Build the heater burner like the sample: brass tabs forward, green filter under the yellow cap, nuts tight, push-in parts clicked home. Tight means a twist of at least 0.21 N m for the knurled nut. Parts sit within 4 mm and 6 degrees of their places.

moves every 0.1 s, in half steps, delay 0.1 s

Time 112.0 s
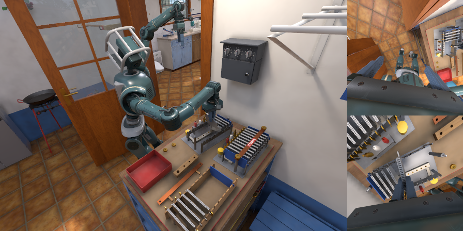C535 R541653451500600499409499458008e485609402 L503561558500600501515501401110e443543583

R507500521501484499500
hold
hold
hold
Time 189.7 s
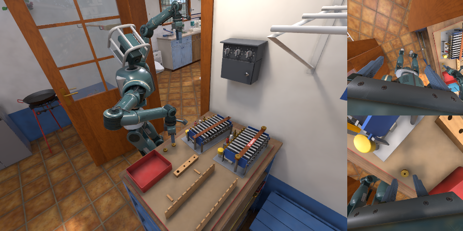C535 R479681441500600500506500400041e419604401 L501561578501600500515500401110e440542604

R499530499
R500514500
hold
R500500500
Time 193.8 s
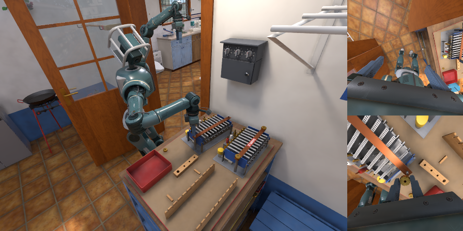C535 R512658431500600500506500400027e444613402 L501561578501600501515500401110e440542604

hold
hold
R501502499
R501506496
R503508494500498500500
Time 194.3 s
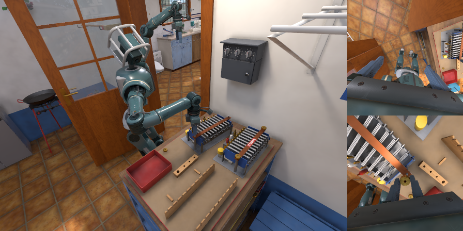C535 R513658431500600499506499400027e444613402 L501561578501600500515500401110e440542604

R503508494
R501510496
R500510497
R501510499
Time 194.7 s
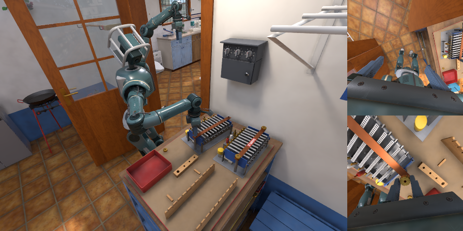C535 R513660430500600499507499400027e444613402 L501561578501600500515500401110e440542604

R501510499
R500510500
R500514500
R500508500
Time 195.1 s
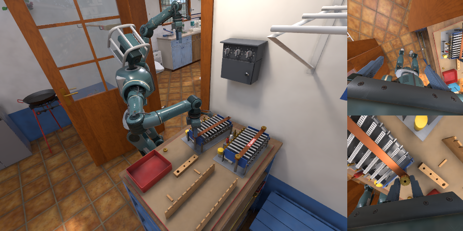C535 R513663430500600499507499400027e444613402 L501561578501600501515500401110e440542604

hold
hold
hold
R503504500500534500500
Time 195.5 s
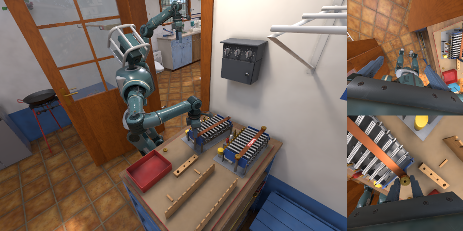C535 R513663430500600499507499400027e444613401 L501561578501600500515500401110e440542604

R500504500500572500500
R500504500500594500500
R500504500501602501500
R501504501501608501500
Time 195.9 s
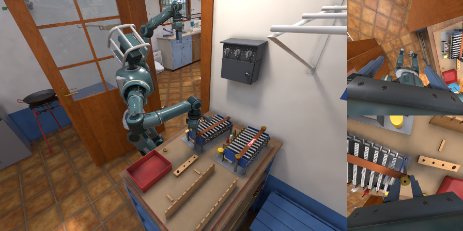C535 R513663430500600500446500416027e444613402 L501561578501600500515500401110e440542604

R501504501499610501500
R501504501500610500500
R501504501500610500500
R501504501501610501500
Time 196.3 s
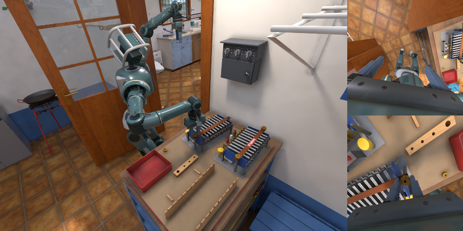C535 R513663430500600499402499482027e444613402 L501561578501600500515500401110e440542604

R501504501501610501500
R501504501500610500500
R501504501500610500500
R501504501501610501500
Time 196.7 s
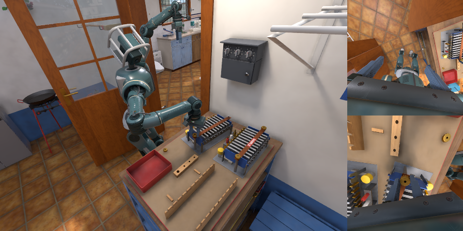C535 R513663430500600500414500551027e444613402 L501561578501600500515500401110e440542604

R501504501501610501500
R501504501501610501500
R501504501501610501500
R503504500501610501500
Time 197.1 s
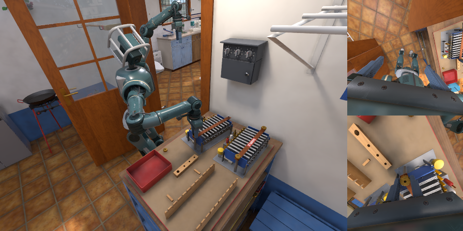C535 R513663430500600500489500599027e443613401 L501561578501600500515500401110e440542604

R503504500501608501500
R503504500500610500500
R503504500500610500500
R503504500500610500500
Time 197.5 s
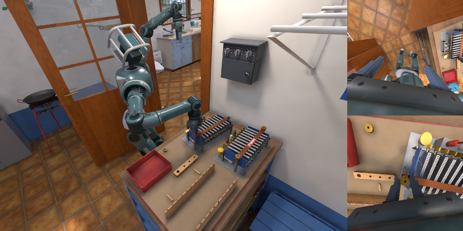C535 R513663430500600500564500577027e443613401 L500561578501600500515500401110e440542604

R503504500500610500500
R503504500500610500500
R503504500500610500500
R503504500500610500500
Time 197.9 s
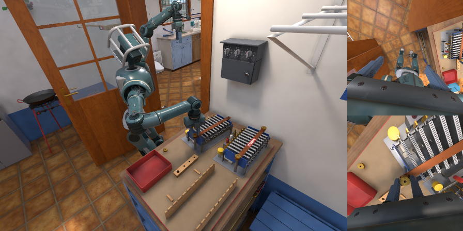C535 R513663430501600500600499504027e443613401 L500561578501600500515500401110e440542604

R503504500501606501500
R503504500501594501500
R503504500500576500500
R503504500500546500500
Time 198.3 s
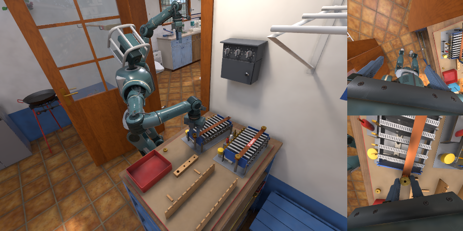C535 R513663430501600500580499440027e443613401 L500561578501600500515500401110e440542604

hold
hold
hold
R501500499
hold
hold
hold
R500500500
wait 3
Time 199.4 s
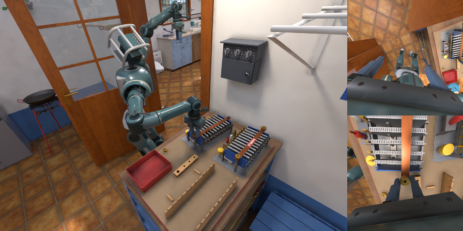C535 R513663430501600500575499434027e443613401 L501561578501600500515500401110e440542604

R501502499500466500510
R501502499500430500509
R500502500500408500500
R500502500500398500500
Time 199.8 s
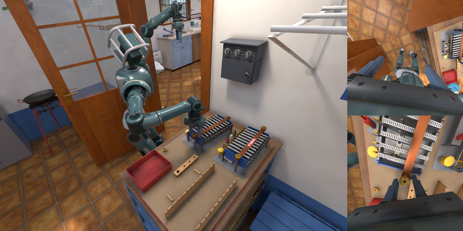C535 R513664430500600500596500473036e443613401 L501561578501600501515500401110e440542604

R500500500500392500500
R501500501501392499500
R501500501501392499500
R500500500499392499500
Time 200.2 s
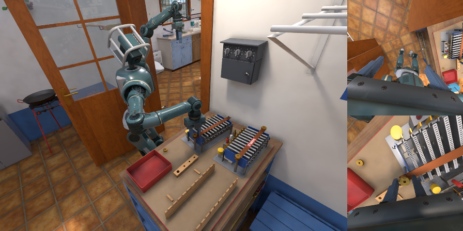C535 R513664430500600501586499551036e443613401 L501561578501600501515500401110e440542604

R500500500499390499500
R500500500500390500500
R500500500500392500500
R500500500501392499500
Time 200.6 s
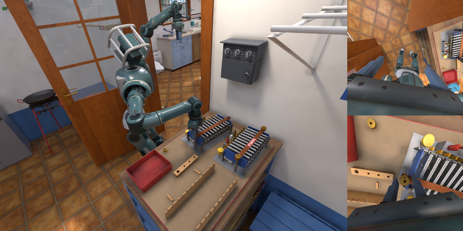C535 R513664430500600501531500595036e444613402 L501561578501600500515500401110e440542604

R500500500501390499500
R499500499500390500500
R499500499499392499500
R500500500499392499500
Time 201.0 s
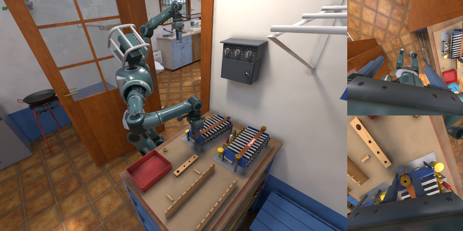C535 R513664430499600501451499587036e444613402 L501561578501600500515500401110e440542604

R500500500500390500500
R500500500500390500500
R500500500501392499500
R500500500500392500500
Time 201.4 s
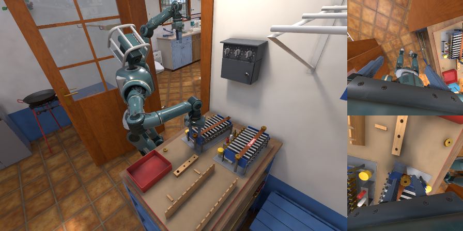C535 R513664430500600500401500513036e444613402 L501561578501600500515500401110e440542604

R500500500500392500500
R500502500500392500500
R500500500500392500500
R500500500500392500500
